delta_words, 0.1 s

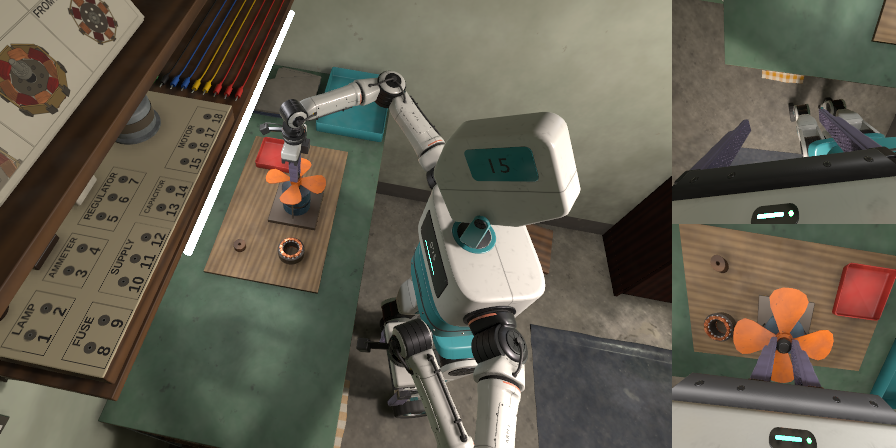R -67 1063 867, 0 100 0, 19 0 98, 27. L 190 1023 241, 0 100 0, -9 0 100, 128. Base. Camera 2103, 5 84 54, 100 -6 0

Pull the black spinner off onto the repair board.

R right 1 up 13 near 3 tipaway 0 close 27 L right 1 tipaway 0 B500500500
